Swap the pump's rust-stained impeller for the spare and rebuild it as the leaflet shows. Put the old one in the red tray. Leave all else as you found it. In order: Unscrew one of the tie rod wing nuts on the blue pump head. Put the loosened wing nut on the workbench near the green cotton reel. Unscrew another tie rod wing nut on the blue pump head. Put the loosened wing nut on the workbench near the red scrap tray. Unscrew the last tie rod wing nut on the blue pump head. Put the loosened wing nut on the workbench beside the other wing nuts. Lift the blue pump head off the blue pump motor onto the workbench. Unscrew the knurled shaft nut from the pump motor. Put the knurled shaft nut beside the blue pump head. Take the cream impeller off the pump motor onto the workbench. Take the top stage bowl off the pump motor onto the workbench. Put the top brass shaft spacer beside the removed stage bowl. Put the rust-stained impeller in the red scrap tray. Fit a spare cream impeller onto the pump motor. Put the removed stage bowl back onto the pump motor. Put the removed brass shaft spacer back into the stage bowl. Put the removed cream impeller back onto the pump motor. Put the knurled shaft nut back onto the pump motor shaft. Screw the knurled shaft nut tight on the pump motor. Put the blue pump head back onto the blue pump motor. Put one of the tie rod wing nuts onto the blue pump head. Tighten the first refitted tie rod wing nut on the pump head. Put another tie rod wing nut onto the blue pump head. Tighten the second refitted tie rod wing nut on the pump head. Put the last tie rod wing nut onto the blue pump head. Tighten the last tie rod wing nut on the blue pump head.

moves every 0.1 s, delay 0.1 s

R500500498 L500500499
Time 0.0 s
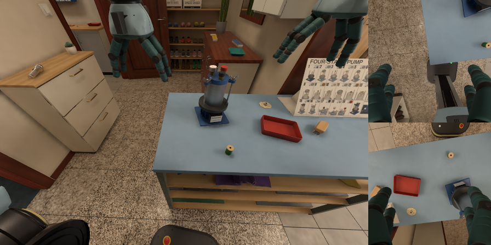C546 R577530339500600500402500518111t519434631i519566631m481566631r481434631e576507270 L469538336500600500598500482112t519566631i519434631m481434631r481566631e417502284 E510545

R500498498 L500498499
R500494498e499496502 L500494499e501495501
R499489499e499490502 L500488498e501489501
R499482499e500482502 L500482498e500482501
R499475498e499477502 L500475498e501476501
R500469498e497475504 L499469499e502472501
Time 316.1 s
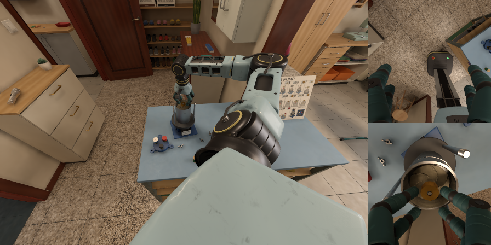C550 R497618391502599517400500510031t519477631i519524632m481523631r481477631e561550344 L391536249500600500555500583112t519566631i519434631m481434631r481566631e418501180 E443550

R490499496500419500500
R491499494500419500500
R492499492500419501500
R494498490500419501500
R496498489500418501500
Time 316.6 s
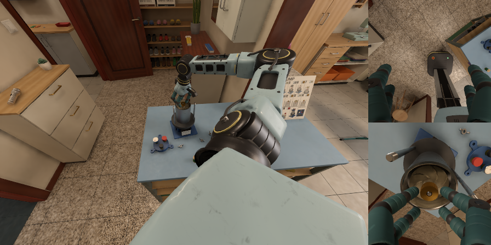C550 R493618390487599510437500423031t519477631i519524632m481523631r481477631e563548342 L391536249500600500555500583112t519566631i519434631m481434631r481566631e418501180 E443550

R498498488500418501500
R500499488500418501500
R502499489500423501500t500506500i500494500m500495500r500505500
R502499491500443501500
Rt500506500i500494500m500495500r500505500
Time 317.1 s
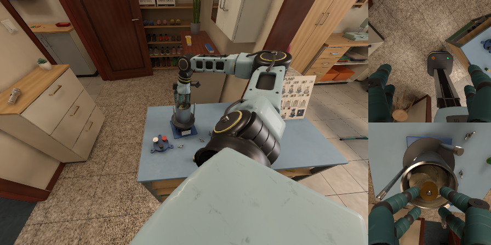C550 R493618385485598492544500410024t519480632i519520632m481520631r481480631e561550343 L391536249500600500555500583112t519566631i519434631m481434631r481566631e418501180 E443550

Rt500501499i500499499m500495500r500505500
R500499497501495500500i500499499m500495500r500505500
Rt500506498i500493498m500496499r500504499
Rt499512497i500485496m500490496r500510496
Rt499516494i500478491m500483492r500516492
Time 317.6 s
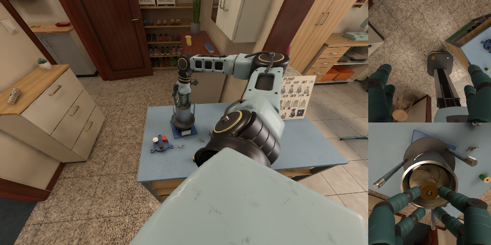C550 R493618384486599491555500417022t519481631i519519631m481514631r481486631e561551344 L391536249500600500555500583112t519566631i519434631m481434631r481566631e417501180 E443550

R500499499500504500500t500516494i500477490m500484492r500516492
R499499501500524500500m500490495r500510495
R498499504500548500500
R499499507500567500500t500511497i500484494m500498499r500502499
R500499508500576500500t500512496i500482493m500496498r500504498e506494496
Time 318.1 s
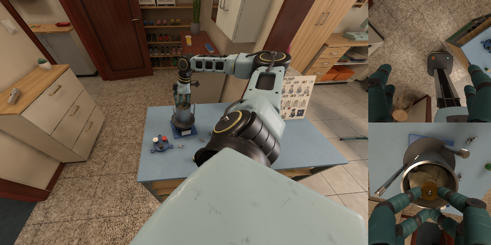C550 R492618386483599497520500402020t519482631i519518631m481506627r481494627e562549343 L391536249500600500555500583112t519566631i519434631m481434631r481566631e418501180 E443550

R502499509500579500500t500514495i500480492m500494497r500507497e504496497
R504499509500581500500t500516494i500478491m500491496r500509496e502500499
R506499508501582500500e500501500
R508499506501582500500t500515494e498504502
R510499504501581500500e496507503
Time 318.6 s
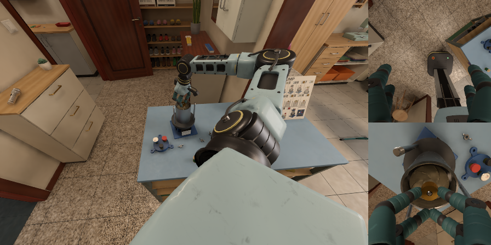C550 R493618390488599512430500428019t519482631i519518631m481506627r481494627e563548342 L391537249500600500555500583112t519566631i519434631m481434631r481566631e418501180 E443550

R511499502501581501500
R511499500501581500500
R511499498501582500500
R511499495500582500500
R510499493501582500500
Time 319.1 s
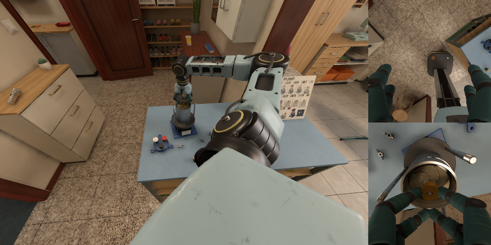C550 R498618391507599516408500539019t519483631i519518631m481505627r481494627e560552344 L391536249500600500555500583112t519566631i519434631m481434631r481566631e418501180 E443550

R509499491500582500500
R507499490500581499500
R505499489500581499500
R503499488500581499500
R500499488500581499500
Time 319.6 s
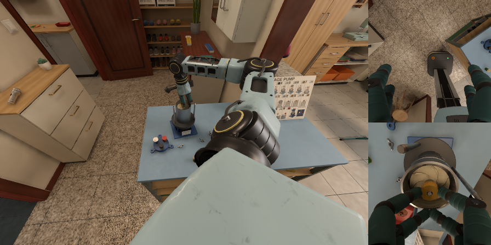C550 R501618388517599503482500598019t519482631i519518631m481505627r481494627e557556346 L391536249500600500555500583112t519566631i519434631m481434631r481566631e418501180 E443550

R498499488500581499500i499477490
R496499489500581499500
R494499490500582500500
R492499492500582500500
R492498493500578500500
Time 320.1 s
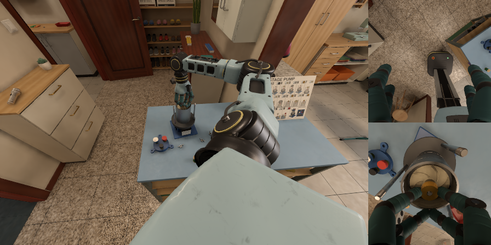C550 R499618384510598486579500561019t519482631i519518631m481505627r481494627e556558347 L391536249500600500555500583112t519566631i519434631m481434631r481566631e418501180 E443550

R494498495500557500500
R497498497500533500500
hold
R500498498500505500500
hold
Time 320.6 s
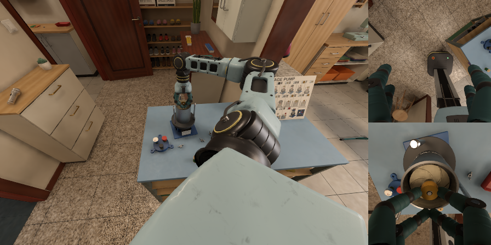C550 R497618382501598482600500505019t518482631i519518631m481505627r481494627e557556346 L391536249500600500555500583112t519566631i519434631m481434631r481566631e418501180 E443550

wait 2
Rt500511496i499483493m500494497r500506497
Rt500504499i500494498m500498499r500502499
Rt500499500i500501500m500501500r500499500
Rt500497500i500503500m500503500r500497500
Rt500496500i500505500m500505500r500495500
Rt500495500i500506500m500512502r500489502
Ri500503500m500513503r500488503
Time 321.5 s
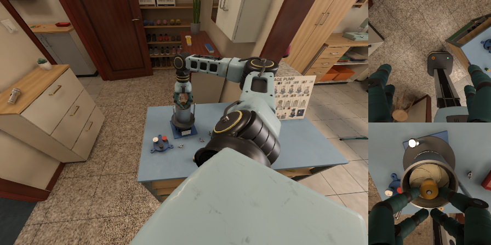C550 R497618383501598482600500504027t518478631i519522631m481510628r481490627e557556346 L391536249500600500555500583112t519566631i519434631m481434631r481566631e418501180 E443550

Rt500499500m500511503r500490503
R500498498t500501500r500493502
R500487498m500504501
R499474497501497501500t500495500i500505500m500508501r500492501
R493458492502486503500t500483500i500517500m500519500r500481500
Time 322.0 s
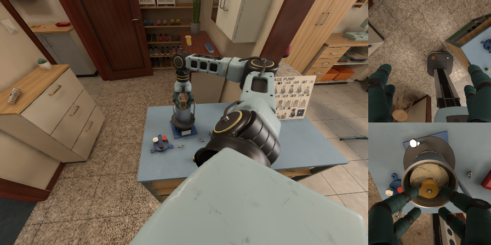C550 R496616382501598482600500504032t518476631i519524631m481522631r481477631e557556346 L391536249500600500555500583112t519566631i519434631m481434631r481566631e418501180 E443550

R485450483503472504500t500472500i500528500m500529500r500471500
R471453471503461506500t500473500i500528500m500528500r500472500
R459465460504455506500i500519499
R450485453504452506500e474519511
R447506451504451506500e470525510
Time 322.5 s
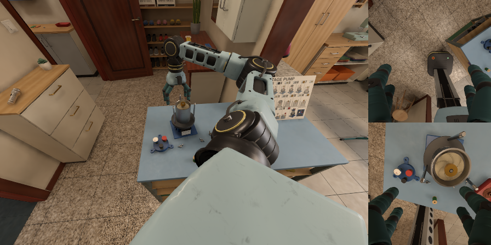C550 R485600372501599488587505550096t518443632i519556631m481555632r481445631e553558348 L391536249500600500555500583112t519566631i519434631m481434631r481566631e418501180 E443550

R450526453504451506500e470527508
R455543457504451505500e471527506
R463556464504451505500r500499500e474527503
R470564469504450504500e479528500
R477570476504450504500
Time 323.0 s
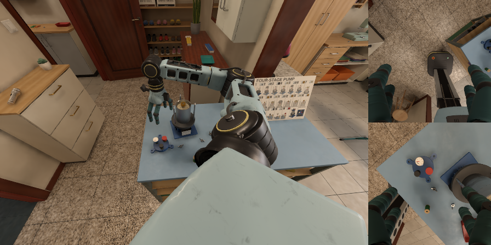C550 R468616357501600494537505593097t518443632i519557631m481556631r481443631e543568350 L391536249500600500555500583112t519566631i519434631m481434631r481566631e418501180 E443550

R483574481504451503500
R488576486504455503500
R493575490504461502500
R496565493503473502500
R499552496
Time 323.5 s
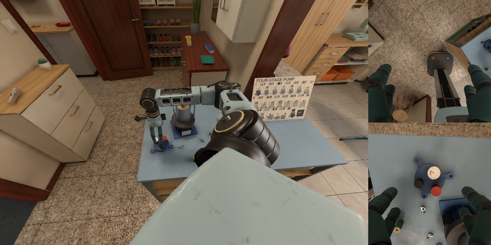C550 R462645352501600499480501598097t518443632i519557631m481556631r481443631e538579348 L391537249500600500555500583112t519566631i519434631m481434631r481566631e418501180 E443550

R500533498
hold
hold
R502502499
hold
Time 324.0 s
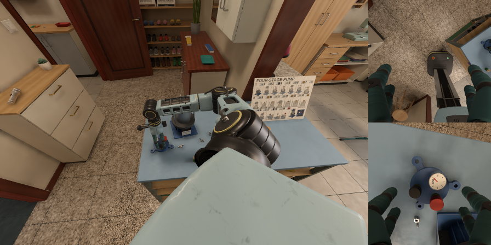C550 R462653352500600500475500597097t518443632i519557631m481556631r481443631e537582347 L391537249500600500555500583112t519566631i519434631m481434631r481566631e418501180 E443550

hold
hold
hold
R500509499
R500519499
R500529499
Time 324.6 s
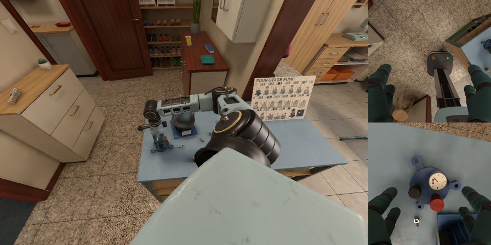C550 R462654352500600500475500597097t518443632i519557631m481556631r481443631e537582347 L391537249500600500555500583112t519566631i519434631m481434631r481566631e418501180 E443550

R501534499
R501534499500500500500
R501530499
R500524499
R501518499
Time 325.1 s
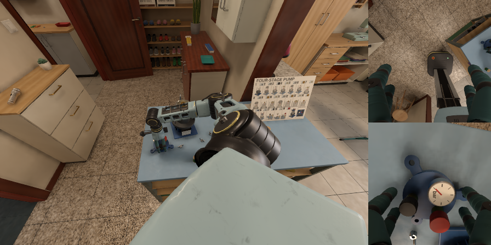C550 R462667352500600500475500597097t518443632i519557631m481556631r481443631e535587345 L391537249500600500555500583112t519566631i519434631m481434631r481566631e418501180 E443550

R501511499
R501506499
hold
Rt500505500i500494500m500495500r500505500
Rt500511500i500488500m500489500r500511500
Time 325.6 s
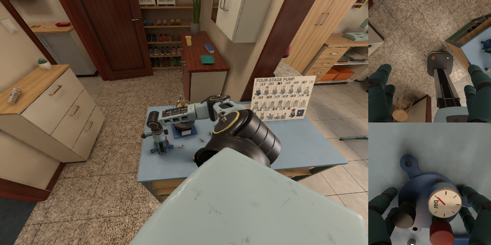C550 R462671352500600500475500597095t518444632i519556631m481556631r481444631e534589344 L391537249500600500555500583112t519566631i519434631m481434631r481566631e418501180 E443550

Rt500511500i500488500m500489500r500511500
Rt500503500i500499500m500499500r500502500
Rt500508501i500484501m500485501r500514501
Rt500520500i500466498m500468498r500532499
Rt500529498i500454492m500455493r500544493
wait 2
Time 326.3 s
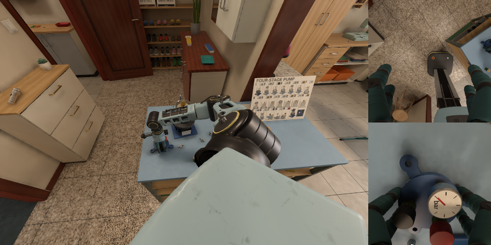C550 R462671352500600500475500597079t519452632i519547632m481548632r481452632e534589344 L391537249500600500555500583112t519566631i519434631m481434631r481566631e418501180 E443550

R500492499
R500483499
R500465499
R501448499
R501430499e510473512
R501419499e509470512
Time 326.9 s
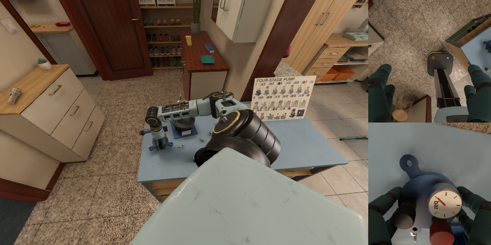C550 R462661352500600500475500597079t519452632i519547632m481548632r481452632e536586345 L391537249500600500555500583112t519566631i519434631m481434631r481566631e418501180 E443550

R501414500e507470511
R502412500e505473509
R503412501e502474508
R505412503e500476507
R509413507e501477506
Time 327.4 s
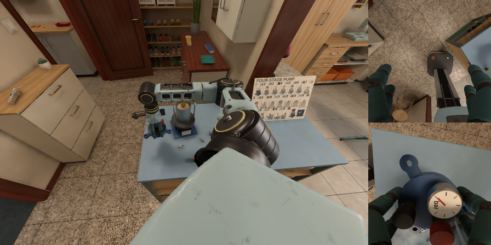C550 R463625353499600500475500597079t519452632i519547632m481547632r481452632e540573349 L391537249500600500555500583112t519566631i519434631m481434631r481566631e418501180 E443550

R514416512e503477505
R523423522e510476503
R533432532e518475500
R544448543e528474496
R552464551e535473492
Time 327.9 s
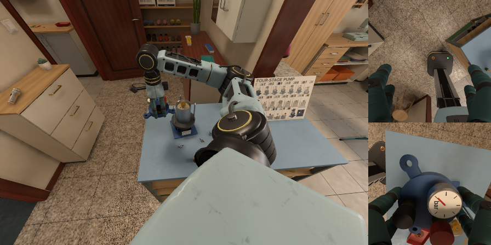C550 R470599360499600500475500597079t519452632i519547632m481547632r481452632e543565351 L391537249500600500555500583112t519566631i519434631m481434631r481566631e418501180 E443550

R557484555
R558500556
R552517551
R544530542
R530536528
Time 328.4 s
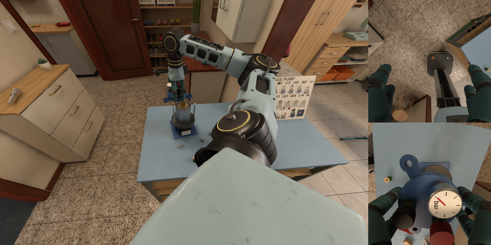C550 R490597381499600499475501597079t519452632i519547632m481547632r481452632e556554346 L391536249500600500555500583112t519566631i519434631m481434631r481566631e417501180 E443550

R518535515
R508524505
hold
hold
R501499498
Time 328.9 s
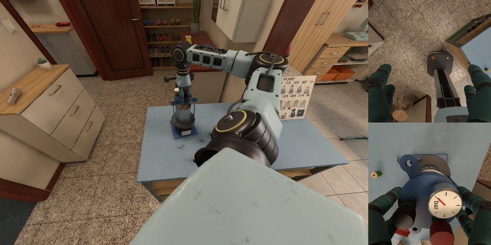C550 R496608387500600500475500597079t519452632i519547632m481547632r481452632e560552344 L391537249500600500555500583112t519566631i519434631m481434631r481566631e418501179 E443550

hold
hold
R501503498500499500500
R501508498
R501513498
R501513498
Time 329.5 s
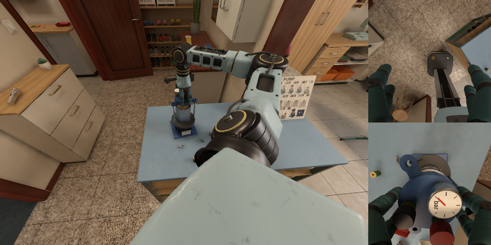C550 R496610387500600500474500597079t519452632i519547632m481547632r481452632e560552344 L391537249500600500555500583112t519566631i519434631m481434631r481566631e418501180 E443550

R501509498
hold
hold
hold
hold
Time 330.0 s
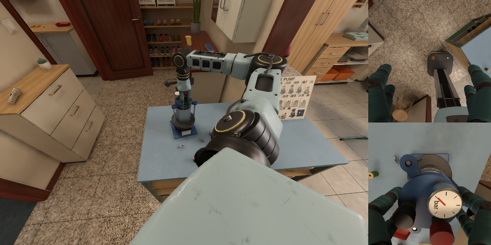C550 R497614387500600500474500597079t519452632i519547632m481547632r481452632e560552344 L391537249500600500555500583112t519566631i519434631m481434631r481566631e418501180 E443550

R501502498
R501506498
R501509498
R501509498
R501506498
hold
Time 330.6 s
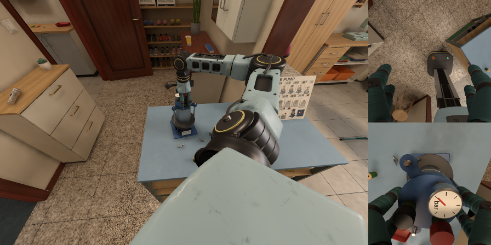C550 R497617387500600500474500597079t519452632i519547632m481547632r481452632e560553344 L391537249500600500555500583112t519566631i519434631m481434631r481566631e418501180 E443550

hold
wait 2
R501500498500499500500t500514500i501477499m501478499r501522499
Rt500501500i500501500m500501500r500501500
Rt500498500i500502500m500502500r500498500
Rt500496500i500504500m500504500r500496500
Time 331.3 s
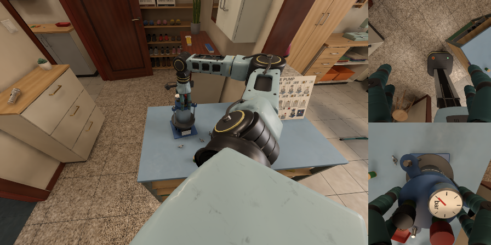C550 R497618387500600500474500596082t519451631i519550631m481550632r481451632e560553345 L391537249500600500555500583112t519566631i519434631m481434631r481566631e418501180 E443550

R501500499t500492500i500506500m500506500r500493500
Rt500493500i500507500m500508500r500493500
Ri500505500m500505500
Ri500502500
R500493498
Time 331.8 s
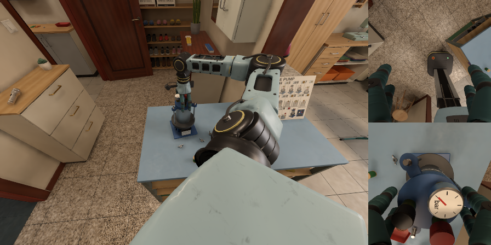C550 R497618387500600500473500596098t519443631i519557631m481557632r481443632e560553344 L391537249500600500555500583112t519566631i519434631m481434631r481566631e418501180 E443550

R500483498
R500469499
R500456499
R504451495500494500500t499511500i500489500m500490500r500510500
R510454489500484500500
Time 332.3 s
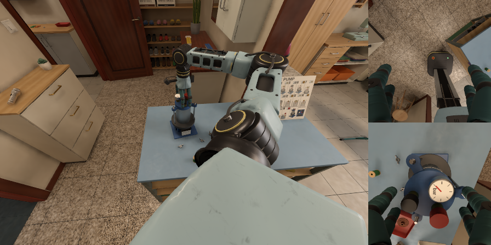C550 R497608387500600500473500596097t519443632i519557631m481557632r481443632e560552344 L391537249500600500555500583112t519566631i519434631m481434631r481566631e418501180 E443550

R520465481500473500500t500510499i500489499m500490499r500510499
R529478473500466500500t500510499i500489499m500491499r500510499e526473478
R535490467500463500500t500511500i500489500m500490500r500511500
R538500464499462500500t500512500i500488500m500489500r500512500
R539508463499461499500t500512500i500488500m500488500r500512500
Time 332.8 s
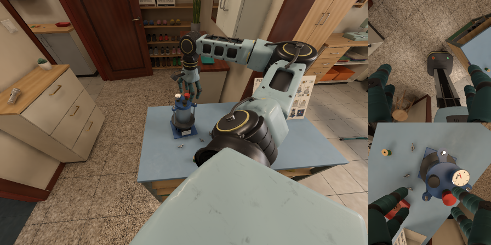C550 R507598378500600501436499577058t518464631i519538631m481540631r481461631e571540335 L391536249500600500555500583112t519566631i519434631m481434631r481566631e418501180 E443550

R538515464499461499500t500512500i500488500m500489500r500512500
R536522466499461500500t500512500i500488500m500488500r500512500
R533529468498461500500t500512500i500488500m500488500r500512500
R528535472498461500500t500511500i500488500m500487500r500513500
R524540477499461500500t500505500i500495500m500488500r500511500
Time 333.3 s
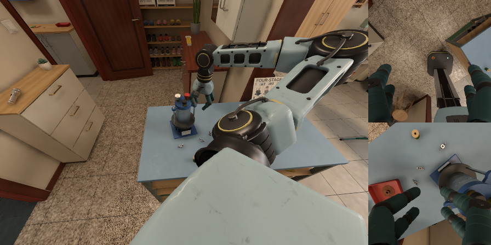C550 R520607366500600501406500534021t518482631i519520631m481523631r481479631e580533321 L390536250500600500555500583112t519566631i519434631m481434631r481566631e417501181 E443550

R518545482499461500500t500504500i500495500m500494500r500506500
R514548486500461500500i500498499m500498499r500502499
R510550489500461500500t500507498i500490497m500491497r500509497
R507551492500461500500t500501500i500497500m500498500r500502500
R505551494500462500500t500504499i500494499m500493498r500507498
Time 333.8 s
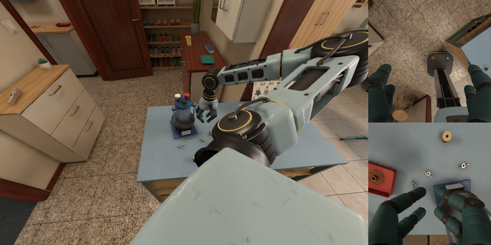C550 R525624361500600500401500487008t518489630i519513630m481513630r481488630e580533321 L390536250500600500555500583112t519566631i519434631m481434631r481566631e417501181 E443550

R503551496500462500500t500497501i500502501m500502501r500497501
R502551497501461500500i500502501
R501552497501461500500
R501552497501465500500
R501552498501471500500
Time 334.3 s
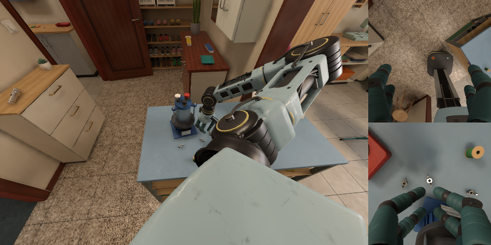C550 R526644360500600500421500439011t518486631i519513631m481514631r481486631e576538329 L390536250500600500555500583112t519566631i519434631m481434631r481566631e417501180 E443550

R501548498501480500500
R501542498501488500500
R500531499
R501518499
hold
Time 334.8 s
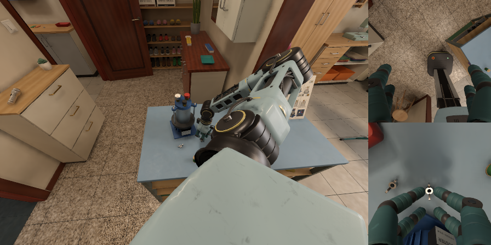C550 R526662360500600500437500422011t518486631i519514631m481514631r481486631e569548338 L390536250500600500555500583112t519566631i519434631m481434631r481566631e417501180 E443550

R500502498
hold
hold
hold
R500510499500498500500
R500519500500497500500
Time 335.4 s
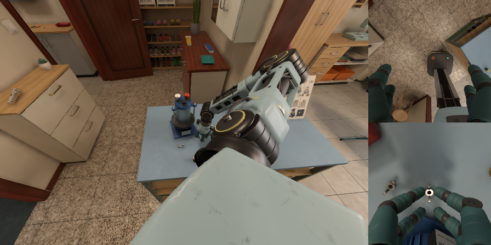C550 R526663360500600500437500422011t518486631i519514631m481514631r481486631e569548338 L390536250500600500555500583112t519566631i519434631m481434631r481566631e417501180 E443550

R501524500500497500500
R500521499
R500514499
hold
hold
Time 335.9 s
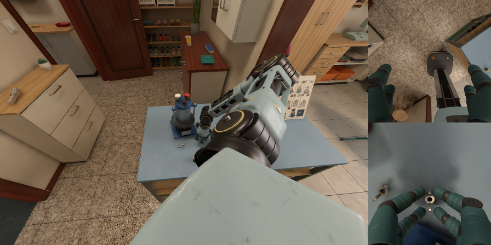C550 R526670360500600500439500421011t518486631i519514631m481514631r481486631e566553341 L390536250500600500555500583112t519566631i519434631m481434631r481566631e417501180 E443550

Rt500505500i500495500m500495500r500504500
hold
Rt500505500i500495500m500495500r500504500
Rt500505500i500495500m500495500r500505500
Rt500505500i500498500m500495500
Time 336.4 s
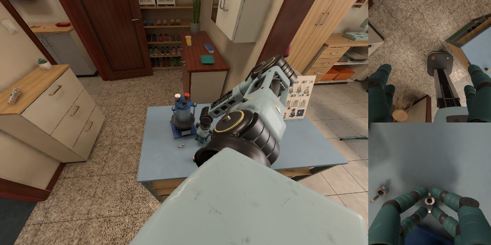C550 R526671360500600500439500421002t518491631i519509631m481509631r481490631e565553341 L390536250500600500555500583112t519566631i519434631m481434631r481566631e417501180 E443550

Rt500501500m500499500r500501500
Rt500504497i500493496m500494497r500505497
Rt500507496i500487494m500489495r500511495
Rt500510495i500484492m500486492r500514493
Ri500485493
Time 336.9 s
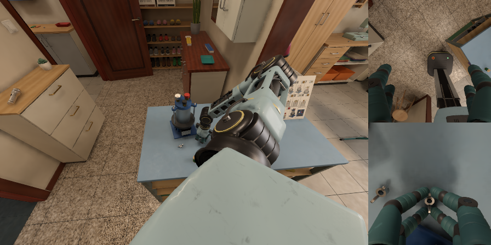C550 R526671360500600500439500421000t518493631i519508631m481507631r481491631e565553341 L390536250500600500555500583112t519566631i519434631m481434631r481566631e417501180 E443550

Rm500487493
R501498499
R501493499
R500485499500499500500
R500471499500497500500e512485490
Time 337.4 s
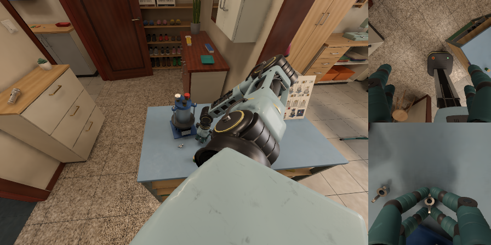C550 R526670360500600500439500421000t518493631i519508631m481507630r481492630e566553341 L390536250500600500555500583112t519566631i519434631m481434631r481566631e417501180 E443550

R499456499500494500500e519477483
R499441500500491500500e524471476
R498430501500488500500
R497424504500487500500
R496422506499486500500
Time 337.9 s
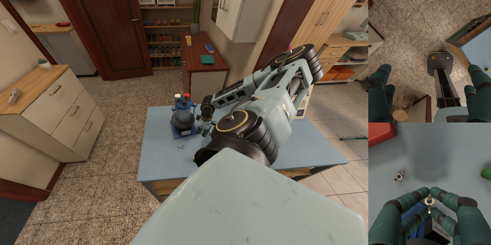C550 R525648361500600501449501414000t518493631i519508631m481507630r481492630e574541332 L390537250500600500555500583112t519566631i519434631m481434631r481566631e417501180 E443550

R494422510499485500500
R491422513499485500500
R488423519499484500500
R485426524499485500500e503501497
R481433532500485500500e495511511
